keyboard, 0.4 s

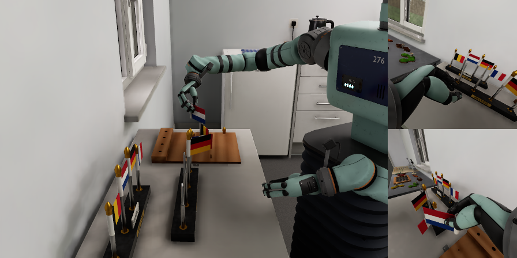R -6 387 1119, 36 71 -60, -86 0 -51, 0, tips 13 34 104, 20 44 105, 5 44 105. L 181 443 703, -58 43 69, 76 0 65, 13, tips 13 -27 104, 18 -52 105, 4 -52 105. Base. Camera 589, 0 38 92, 100 1 0

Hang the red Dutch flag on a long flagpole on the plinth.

R> a32 r40 s81 e11
